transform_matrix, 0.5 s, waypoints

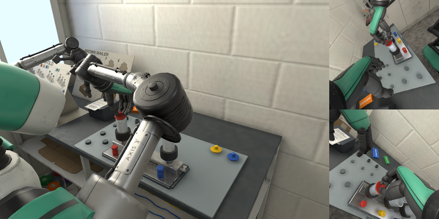R 489 148 181, 1 0 -100, 100 3 1, 5, tips 16 37 124, 22 57 125, 4 57 125, -13 52 121, -28 55 109. L 530 316 187, 1 1 -100, -20 98 0, 70, tips 15 -4 125, 21 -89 125, 4 -90 126, -13 -90 122, -27 -90 109. Base. Camera -6 -434 564, 71 54 -45, 59 -80 -2
right matrix: -0.030 0.999 0.010 0.489 1.000 0.030 0.001 0.148 0.000 0.010 -1.000 0.181; gripper: 0.005; thumb: 0.016 0.037 0.124; index: 0.022 0.057 0.125; middle: 0.004 0.057 0.125; ring: -0.013 0.052 0.121; little: -0.028 0.055 0.109
left matrix: -0.980 -0.199 0.010 0.530 -0.199 0.980 0.006 0.316 -0.011 0.004 -1.000 0.187; gripper: 0.070; thumb: 0.015 -0.004 0.125; index: 0.021 -0.089 0.125; middle: 0.004 -0.090 0.126; ring: -0.013 -0.090 0.122; little: -0.027 -0.090 0.109
base: 0.000 0.000 0.000

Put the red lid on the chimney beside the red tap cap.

right matrix: -0.029 1.000 0.010 0.490 1.000 0.029 0.000 0.148 -0.001 0.010 -1.000 0.169; gripper: 0.000; thumb: 0.016 0.045 0.121; index: 0.021 0.053 0.124; middle: 0.004 0.054 0.123; ring: -0.013 0.052 0.122; little: -0.027 0.054 0.109
left thumb: 0.016 -0.005 0.125; index: 0.021 -0.090 0.125; little: -0.027 -0.091 0.109
